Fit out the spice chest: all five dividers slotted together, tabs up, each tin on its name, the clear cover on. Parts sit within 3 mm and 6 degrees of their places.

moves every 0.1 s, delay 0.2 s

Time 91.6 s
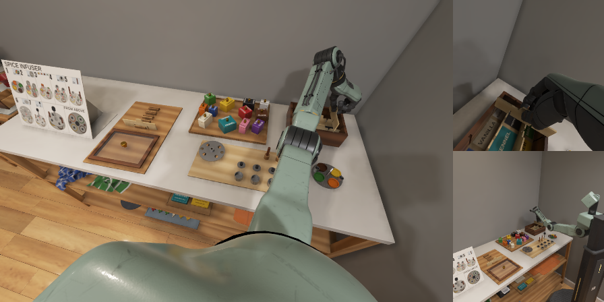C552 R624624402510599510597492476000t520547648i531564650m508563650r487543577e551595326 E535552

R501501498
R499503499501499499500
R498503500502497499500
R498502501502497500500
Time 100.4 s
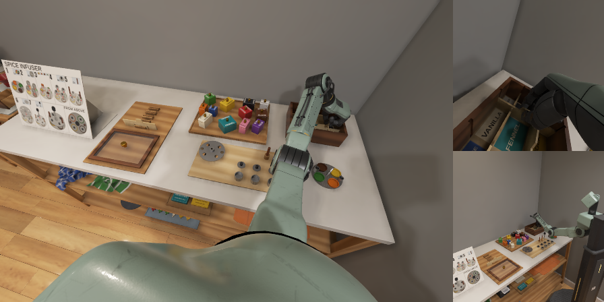C552 R624642402513598516597491479001t519544649i531565650m508564650r487543578e549610321 E535552

R499491500i500501500
R499482500t500496500i500506500m500505500
R499471500499499500500t500493500i500508500m500510500r500502502
R493460502497497500500t500494501i500506500r500504502
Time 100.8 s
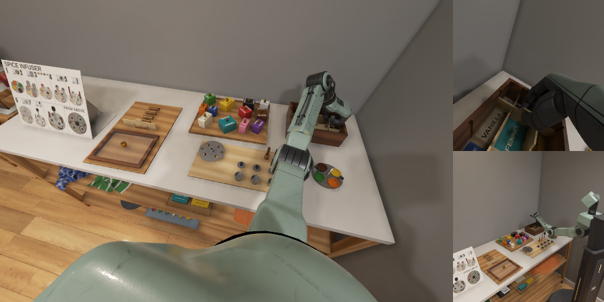C552 R624638402513598516597491479004t519543648i531568650m508566650r487543577e549609321 E535552

R483457505495493501500t500498500m500504500r500504502
R465471510491488502500
R450490513488485502500t500501500
R442500516486482501500r500501501
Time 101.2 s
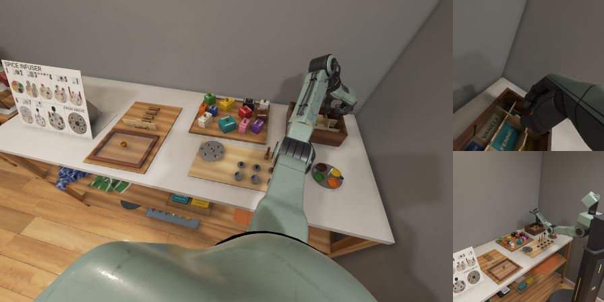C552 R618623404511599512599491487017t519538648i531573650m508574650r487547579e547602325 E535552

R441501516485480500500
R441501515484479499500
R441501515484479498500
R441502516484479497500
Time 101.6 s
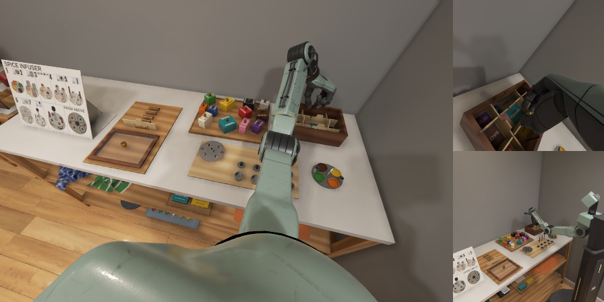C552 R590622410510599490597492522016t519539648i531574650m508574650r487548580e534603330 E535552

R441502515484479495500
R440502515486480494500
R440502514488482494500
R442502513490484495500
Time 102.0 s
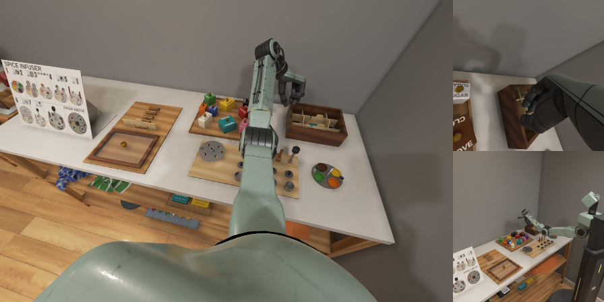C552 R567623416522594473587494550016t519539648i531574650m508574650r487548580e518601333 E535552

R447502512492487495500
R459501509495492497500
R471500506498496499500
R486500503
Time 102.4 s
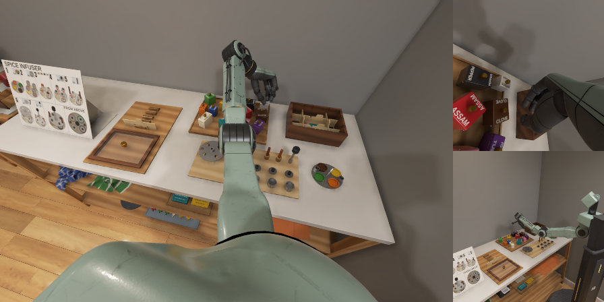C552 R543623421536587466573496568016t519539648i531574650m508574650r487548580e504598335 E535552

R496500501
hold
hold
B496500504
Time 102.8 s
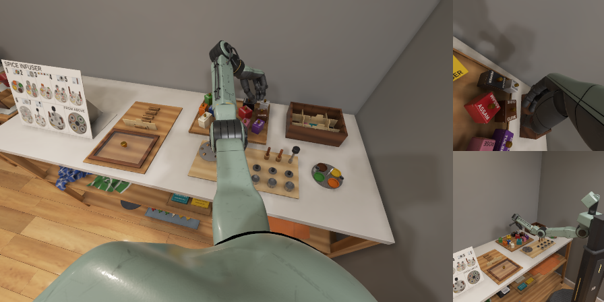C552 R537623422537586466572496570016t519539648i531574650m508574650r487548580e502596335 E535552

B486500515
R499499499 B473499530
R495497498 B462499542
B455498548
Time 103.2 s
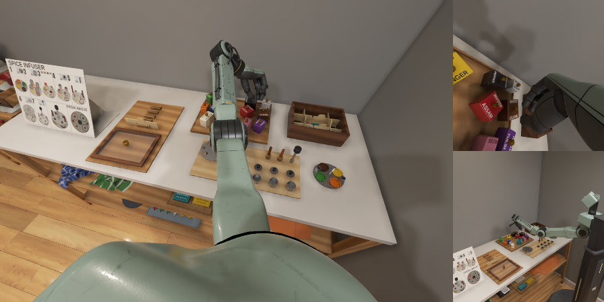C552 R537624422536587466572497570016t519539648i531574650m508574650r487548580e501596334 E534552

B455498549
B460498544
B470499531
B483500517
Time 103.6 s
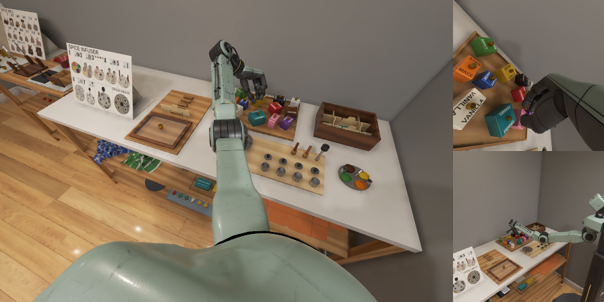C552 R537623423537586466572496570016t519539648i531574650m508574650r487548580e500596334 E535552

R505502501 B497500507
B506500511
B511500522
R497500501 B515500535
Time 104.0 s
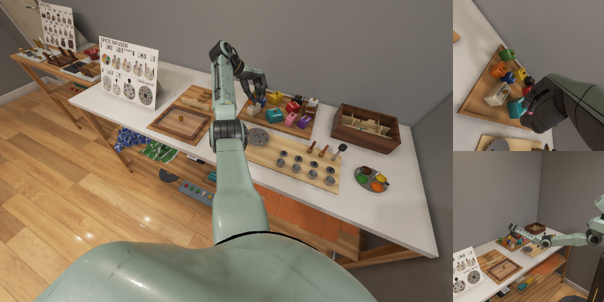C552 R538623422537586466572496570016t519539648i531574650m508574650r487548580e502597336 E535552

B519501545
R498500500 B523501552
B526501556
B527501559
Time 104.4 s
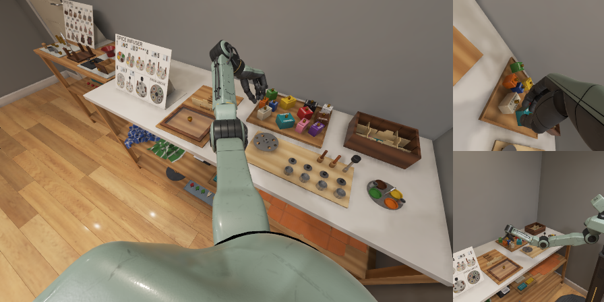C552 R537623423537587466572497570016t519539648i531574650m508574650r487548580e501596337 E535552

R499500500 B526501561
B525501558
B523501553
B521501546
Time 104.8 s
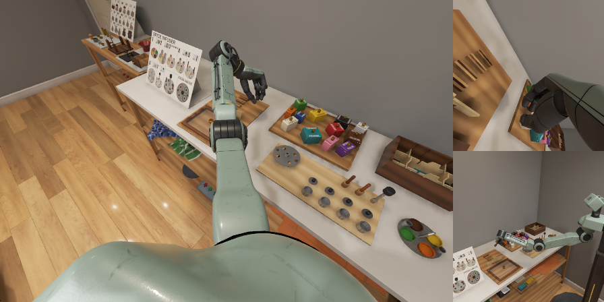C552 R537623422537586466572497570016t519539648i531574650m508574650r487548580e500596336 E535552

B517501537
R501499500 B512500526
R501499499 B506500514
R502499498
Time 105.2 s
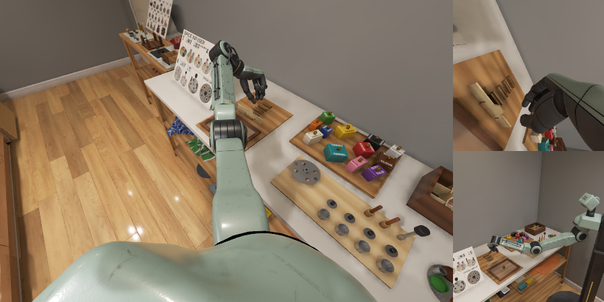C552 R537624422537586466572497570016t519539648i531574650m508574650r487548580e501596335 E535552

hold
hold
hold
hold
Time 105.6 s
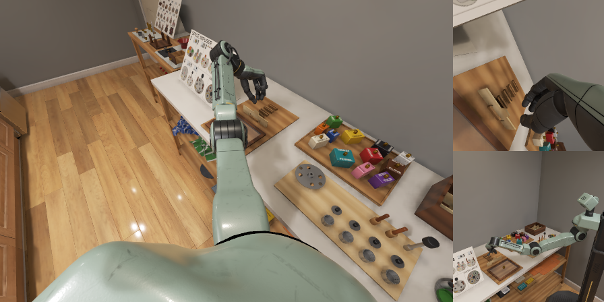C552 R538623422537586466572496570016t519539648i531574650m508574650r487548580e502597335 E535552

hold
hold
E493500
E471500
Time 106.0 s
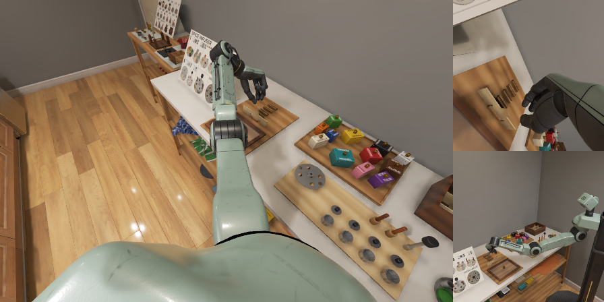C552 R538623422537586466572497570016t519539648i531574650m508574650r487548580e502597335 E535552

E439500
E408500
E387500
E383500
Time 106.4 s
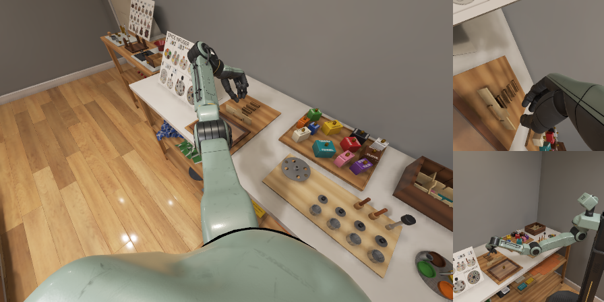C552 R483623425545586478550497587016t519539648i531574650m508574650r487548580e473597331 E519552

E397500
E427500
hold
hold
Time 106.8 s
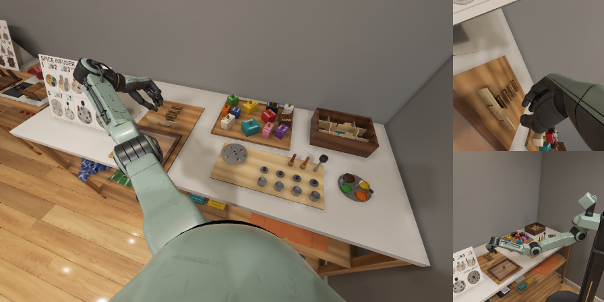C552 R404623400550586498510497599016t519539648i531574650m508574650r487548580e433597311 E495552

hold
hold
hold
hold
hold
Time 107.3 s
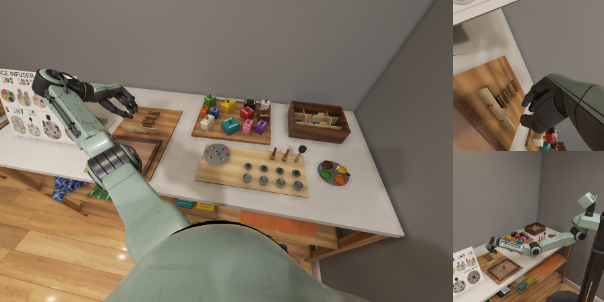C552 R398623396550586500507497600016t519539648i531574650m508574650r487548580e430597308 E493552

R503510501
R505521502
R504530502
R502530501
R500520500
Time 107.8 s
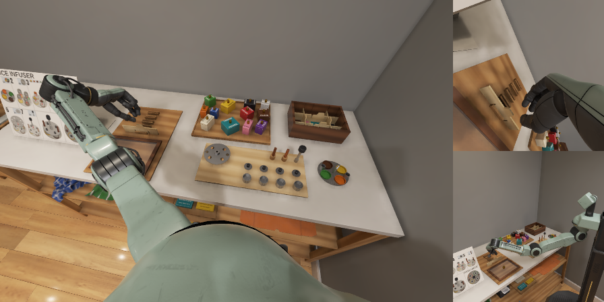C552 R400631397550586499507497600016t519539648i531574650m508574650r487548580e432601308 E493552

hold
hold
hold
R500507500500501500500t500501500i500499500m500499500
